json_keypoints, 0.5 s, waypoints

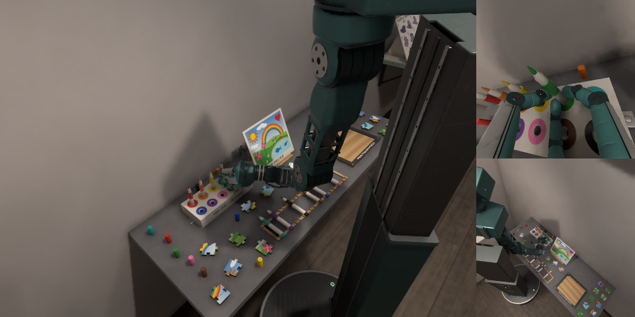R 407 -268 71, 84 -27 -48, -55 -34 -77, 15, tips 0 -14 151, 18 11 153, -10 6 151. Base. Camera 204 564 873, 12 -76 -64, -99 -11 -7
{"arm": {"points": [306.8, -236.1, 128.4, 416.7, -262.4, 84.3, 397.5, -274.2, 57.5], "thumb": [0.0, -14.4, 151.1], "index": [18.3, 10.6, 152.6], "middle": [-10.3, 5.9, 151.3]}, "base": [0.0, 0.0, 0.000]}

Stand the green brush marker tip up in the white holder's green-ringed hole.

{"arm": {"points": [306.1, -235.9, 137.1, 421.3, -258.9, 100.5, 391.2, -277.4, 58.5], "thumb": [0.0, -24.4, 152.2], "index": [24.0, 14.0, 152.6], "middle": [-21.9, 12.9, 152.3]}, "base": [0.3, 0.0, 0.000]}
